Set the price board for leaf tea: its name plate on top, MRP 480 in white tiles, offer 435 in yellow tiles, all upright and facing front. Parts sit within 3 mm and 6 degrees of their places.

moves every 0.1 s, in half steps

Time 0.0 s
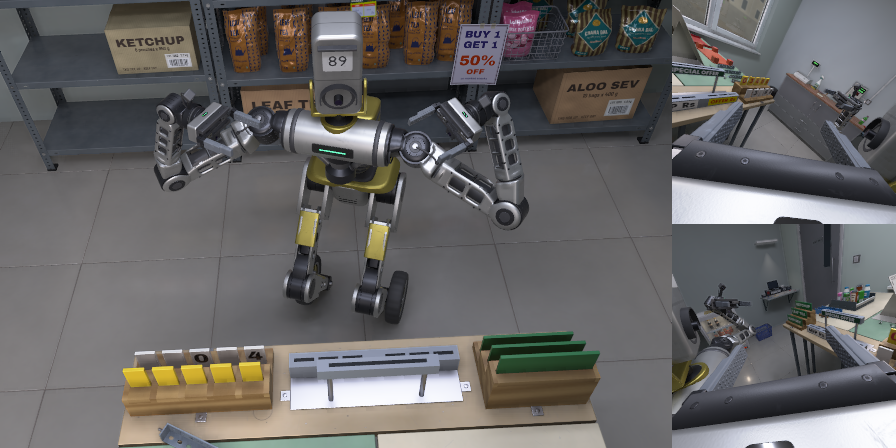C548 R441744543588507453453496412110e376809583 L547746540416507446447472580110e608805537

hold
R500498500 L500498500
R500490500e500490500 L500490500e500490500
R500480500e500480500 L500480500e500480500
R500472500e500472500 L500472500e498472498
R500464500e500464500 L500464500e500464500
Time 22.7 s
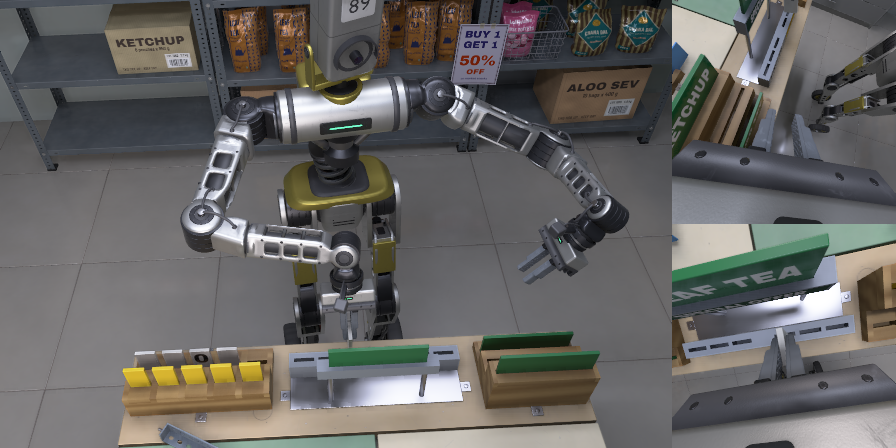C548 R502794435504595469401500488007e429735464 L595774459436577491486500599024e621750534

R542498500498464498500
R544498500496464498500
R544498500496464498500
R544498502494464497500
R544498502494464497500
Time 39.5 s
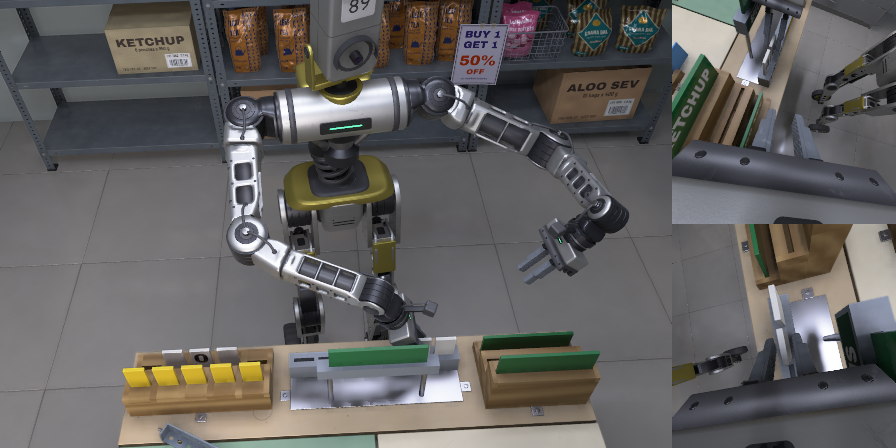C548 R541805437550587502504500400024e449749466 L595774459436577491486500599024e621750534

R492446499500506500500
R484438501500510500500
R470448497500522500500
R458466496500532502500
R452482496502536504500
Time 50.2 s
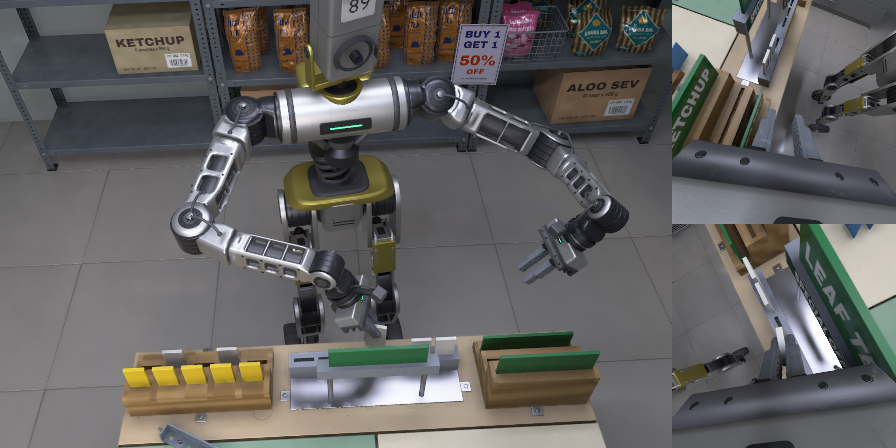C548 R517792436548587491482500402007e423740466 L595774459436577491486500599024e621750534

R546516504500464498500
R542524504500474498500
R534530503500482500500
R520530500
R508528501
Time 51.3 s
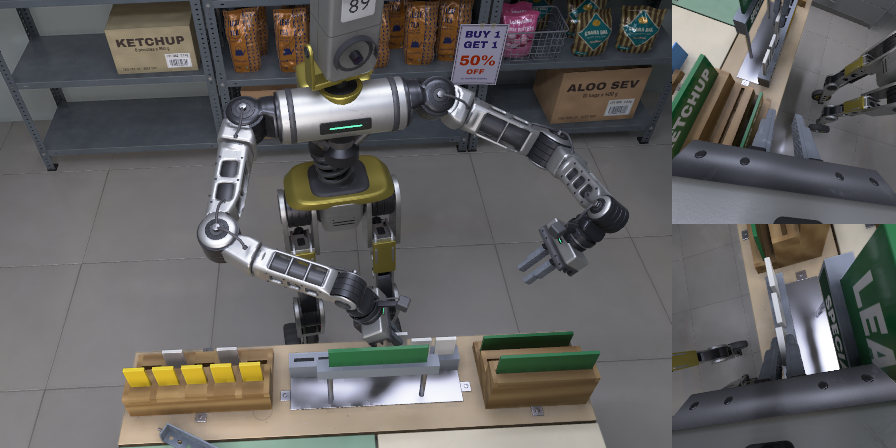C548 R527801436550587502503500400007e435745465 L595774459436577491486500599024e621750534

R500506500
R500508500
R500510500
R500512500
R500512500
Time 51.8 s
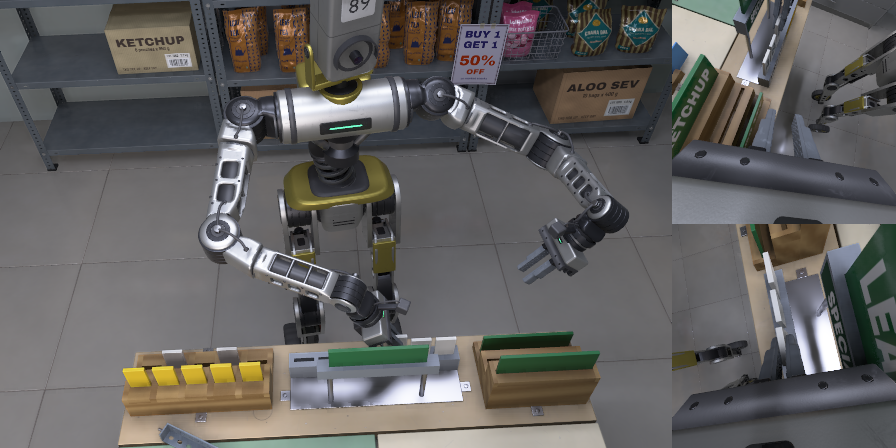C548 R527803437550587502504500400007e435747465 L595774459436577491486500599024e621750534

R500510500
R500508500
R500510500
R500510500
R500510500
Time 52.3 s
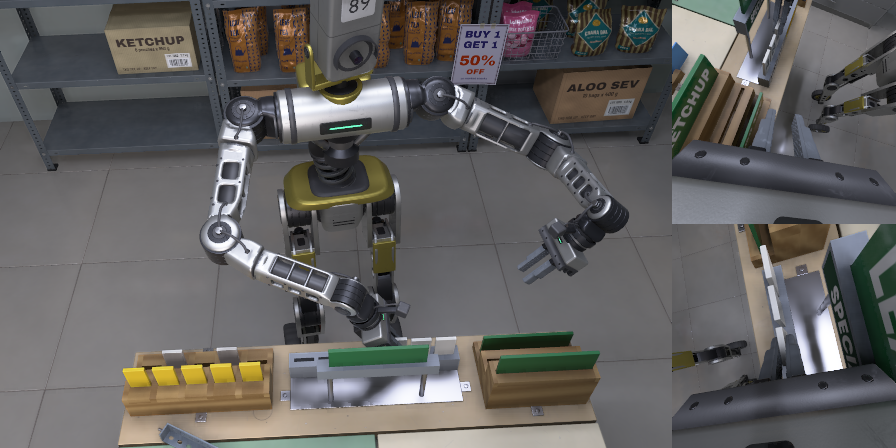C548 R527806437550587502503500400007e435748466 L595774459436577491486500599024e621750534

R500510500
R500510500
R500506500
hold
hold
R498502500500498500517
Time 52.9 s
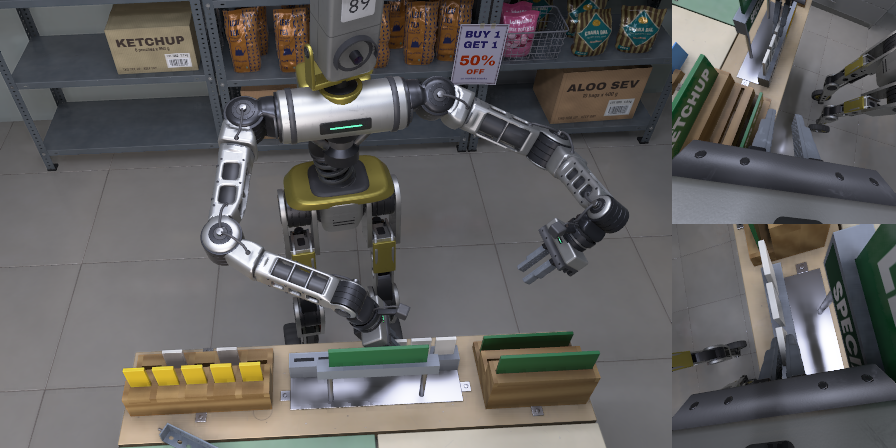C548 R527808437550587502504500400007e436749466 L595774459436577491486500599024e621750534

hold
hold
hold
hold
hold
hold
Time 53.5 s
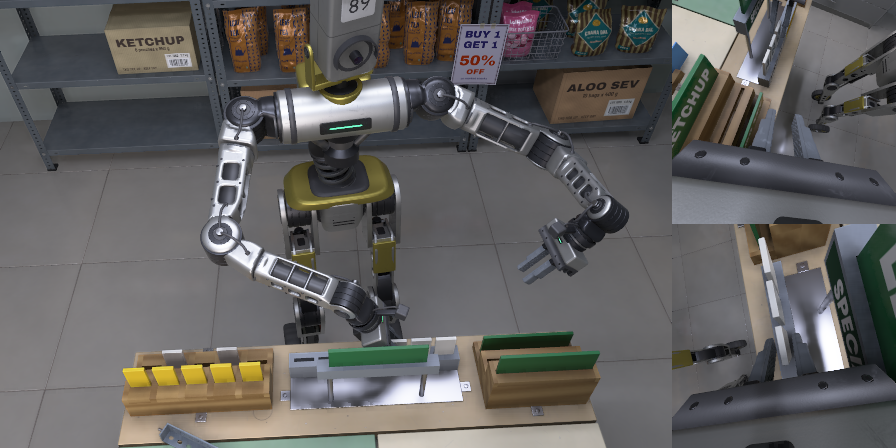C548 R527808437550587502504500400024e435749466 L595774459436577491486500599024e621750534

R502498500
hold
hold
hold
R500486500
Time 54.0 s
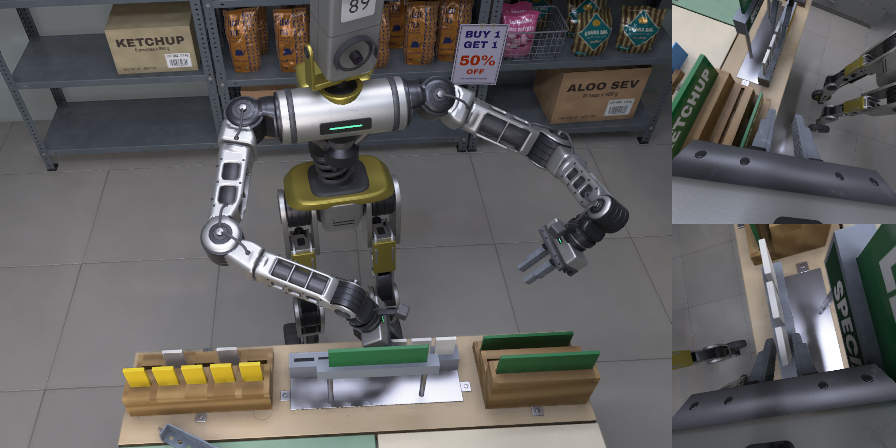C548 R527808437550587502504500400024e436749466 L595774459436577491486500599024e621750534

R498468500
R492446497
R482432496
R453434492
R421450487
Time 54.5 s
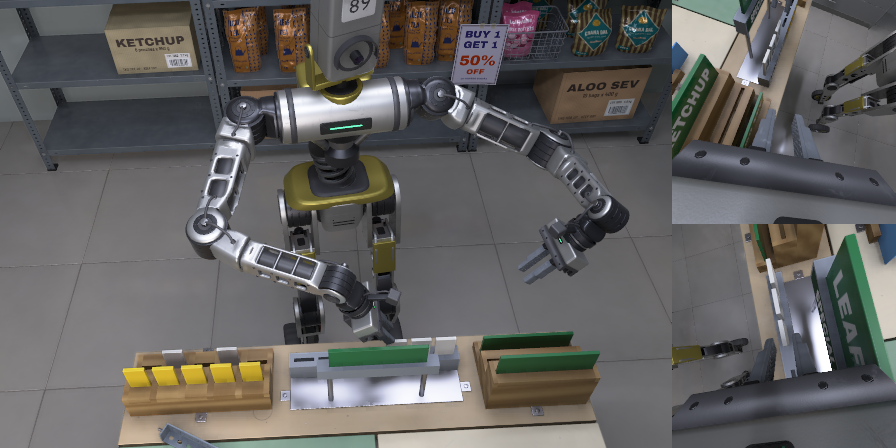C548 R520792435550587502504500400024e429742465 L595774459436577491486500599024e621750534

R403468485500500500500
R399480485
R399488483
R397494482e431486530
R397494482
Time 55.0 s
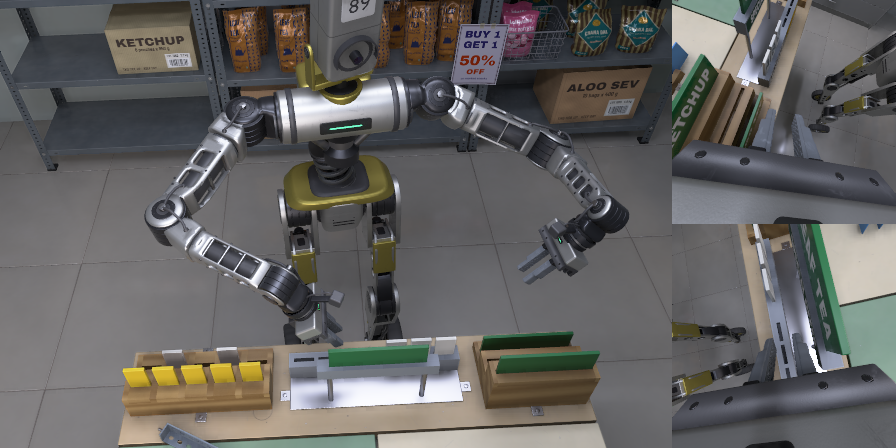C548 R492788430550587502504500400024e408739472 L595774459436577491486500599024e621750534

R397492482
R397494482
R397496482
R397494482
R397494482
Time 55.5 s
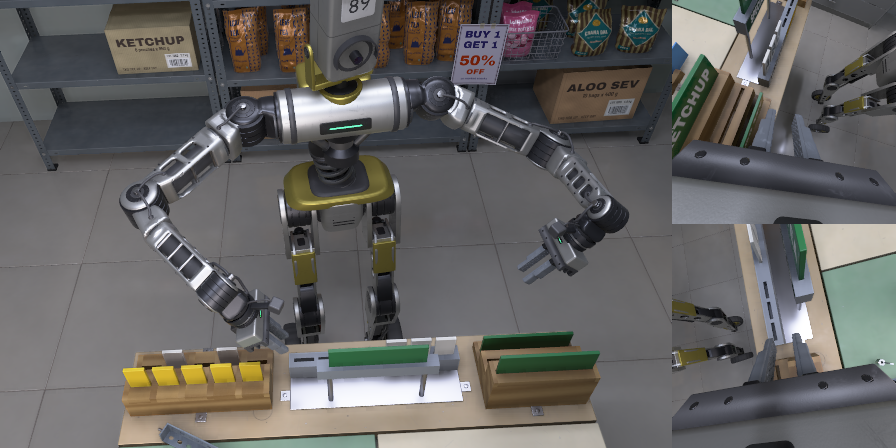C548 R463786426550587502504500400024e394737482 L595774459436577491486500599024e621750534

R397494484
R397494484
R397494482
R397496482
R397504482
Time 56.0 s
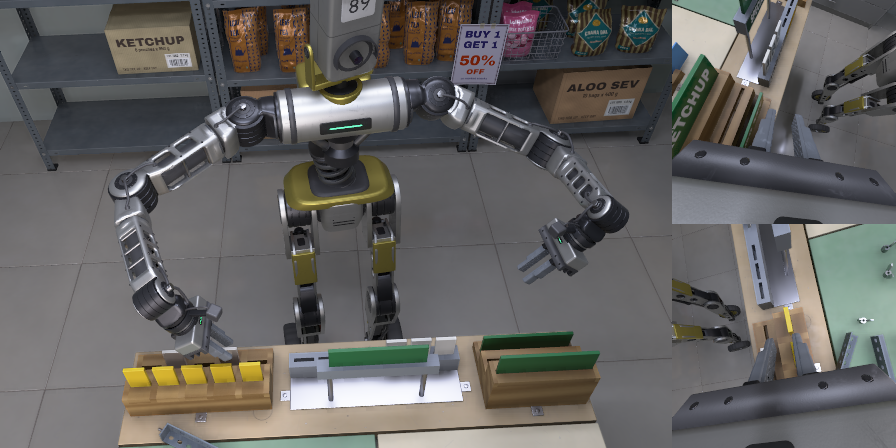C548 R435785421550587502504500400024e387735489 L595774459436577491486500599024e621750534

R401512483
R417532486
R439550490
R469554493
R490550497
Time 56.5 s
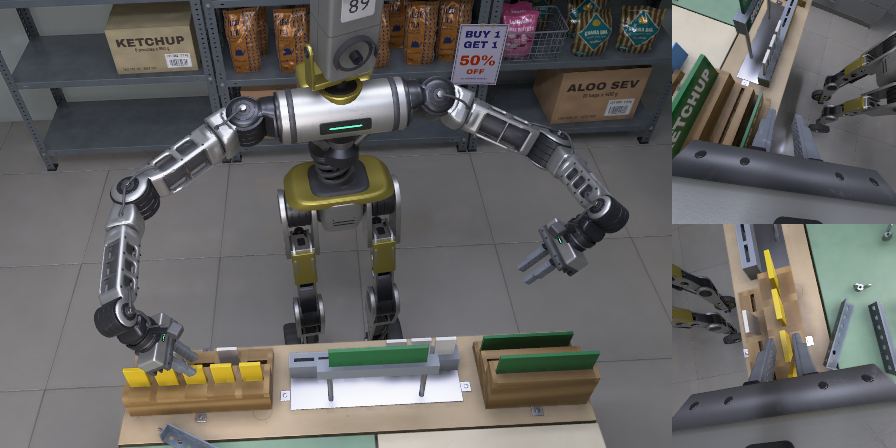C548 R418795418550586502504500400024e387738489 L595774459436577491486500599024e621750534

R500540500
R500530500
R500516500
hold
hold
hold
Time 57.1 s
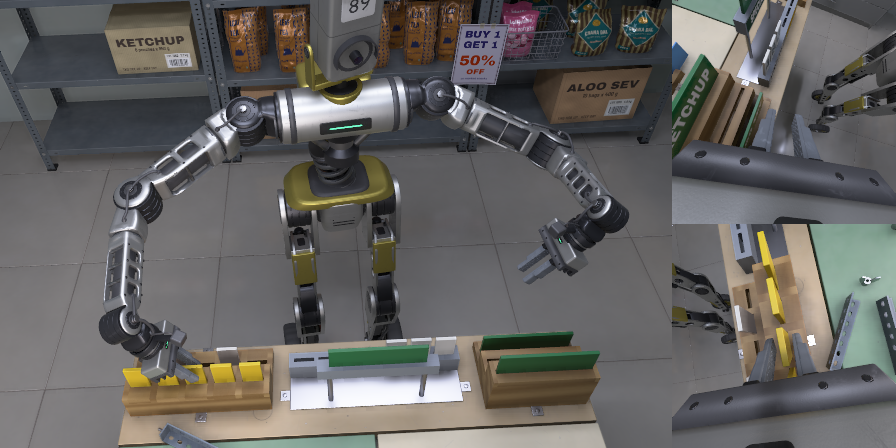C548 R418800418550587502504500400024e388741488 L595774459436577491486500599024e621750534

hold
R500500500500502500476
hold
R500500500500500500500
Re500492498
hold
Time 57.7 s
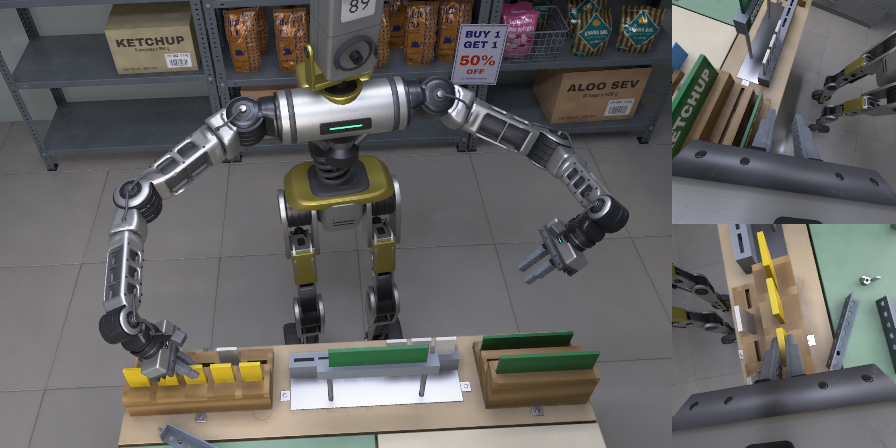C548 R419800418550587502504500400007e388740488 L595774459436577491486500599024e621750534

hold
hold
R500486500
R500472500
R500456500
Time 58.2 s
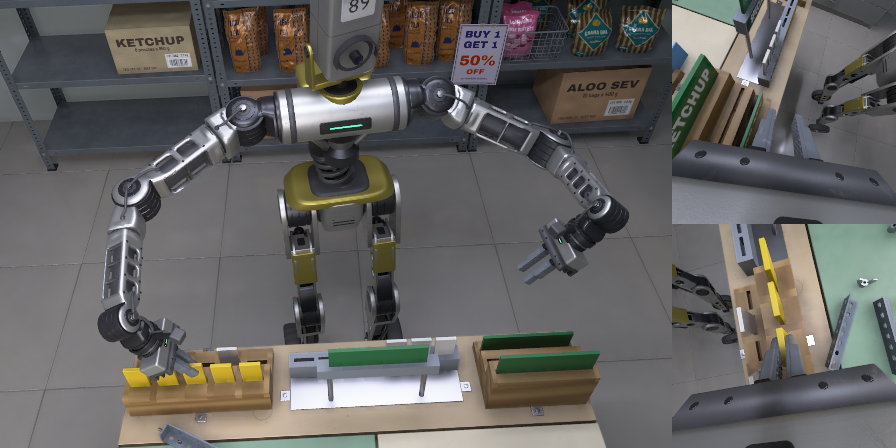C548 R418797418550587502504500400007e387739489 L595774459436577491486500599024e621750534

R500446500
R500426500
R506412501
R531416507
R559432514
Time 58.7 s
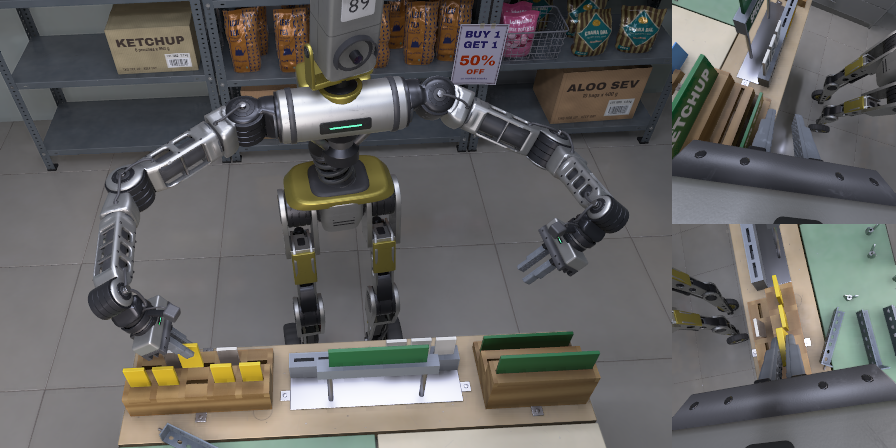C548 R421778419550587502503500400007e386732490 L595774459436577491486500599024e621750534

R583464518
R597494519
R601514519
R601524519
R598528521e518506480
